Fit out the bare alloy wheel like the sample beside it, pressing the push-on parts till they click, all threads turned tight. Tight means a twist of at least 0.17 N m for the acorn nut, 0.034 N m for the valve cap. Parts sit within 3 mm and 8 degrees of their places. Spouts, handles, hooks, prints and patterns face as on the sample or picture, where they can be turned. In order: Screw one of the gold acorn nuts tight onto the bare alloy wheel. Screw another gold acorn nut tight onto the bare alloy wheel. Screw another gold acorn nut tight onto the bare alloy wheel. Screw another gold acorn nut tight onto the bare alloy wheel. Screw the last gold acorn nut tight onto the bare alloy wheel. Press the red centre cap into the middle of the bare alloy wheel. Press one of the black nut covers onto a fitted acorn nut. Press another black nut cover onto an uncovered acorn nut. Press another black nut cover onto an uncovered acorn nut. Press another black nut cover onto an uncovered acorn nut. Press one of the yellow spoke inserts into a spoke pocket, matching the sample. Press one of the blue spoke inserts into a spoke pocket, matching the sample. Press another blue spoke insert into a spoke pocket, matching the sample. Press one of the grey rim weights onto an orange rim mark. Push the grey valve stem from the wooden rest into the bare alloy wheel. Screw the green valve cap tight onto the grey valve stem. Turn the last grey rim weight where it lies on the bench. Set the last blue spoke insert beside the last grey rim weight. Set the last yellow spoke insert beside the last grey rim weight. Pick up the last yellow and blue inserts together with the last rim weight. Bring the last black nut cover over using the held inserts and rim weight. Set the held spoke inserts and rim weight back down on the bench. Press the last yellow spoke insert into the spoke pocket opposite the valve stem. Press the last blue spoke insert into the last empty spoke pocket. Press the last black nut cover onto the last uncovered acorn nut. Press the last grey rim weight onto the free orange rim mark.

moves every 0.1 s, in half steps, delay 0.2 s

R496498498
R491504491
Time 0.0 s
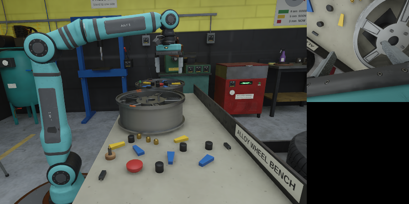C516 R520529471500600500414500550110

R483514476
R470530456500508500500
R460544436500520500500
R455552429500532500500
R457550430501542498460
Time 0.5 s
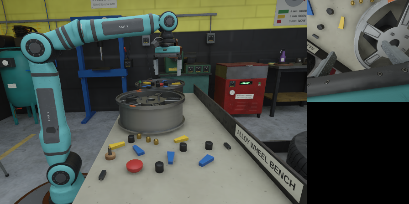C516 R518531468500600500414500551110

R461540443500538500460
R472528457498526499460
R482516473498512499460
R491508487498504499465
hold
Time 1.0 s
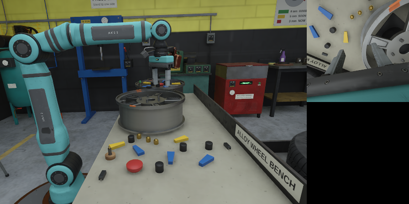C516 R510542454500600500429500571054

R496498498500500500500
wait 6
R496494500
R494494499
hold
hold
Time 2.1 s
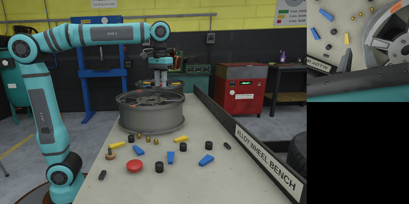C516 R509542453500600500430500572029

hold
R498500499
R496516494
R493538488
R488568479500506500500
R487590471500514500500
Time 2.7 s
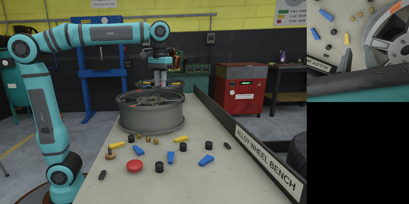C516 R509542453500600500430500572029

R487606467500524500500
R486612466501530498500
R486604469501532498500
R486586473501528498500
R490562479500518500500
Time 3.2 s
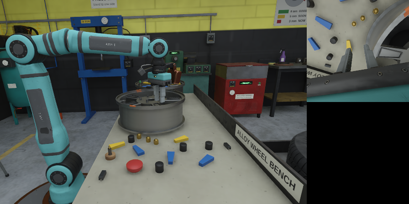C516 R507561448500600500438500579029

R494542486
R495522493
hold
R496500498
hold
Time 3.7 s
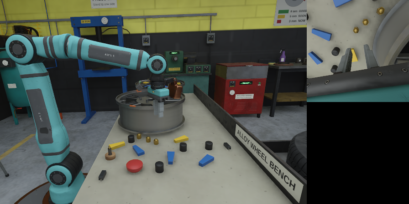C516 R505575444500600500449500586029

hold
R487504491
R475512483500504500500
R471536481500516500500
R480560486500534500500
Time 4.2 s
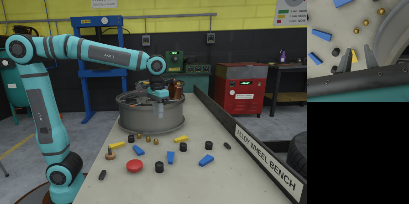C516 R505576443500600500449500586029

R490578493500562500500
R496580496498582499500
R496572498498590499500
R496560500498582499510
R497546501500556500500
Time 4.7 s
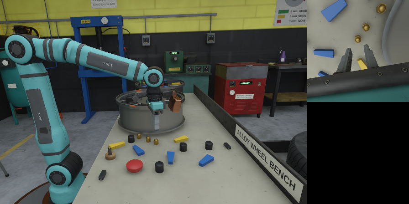C516 R502589441500600500483500599029

R497532501501530498500
R498518499
hold
hold
hold
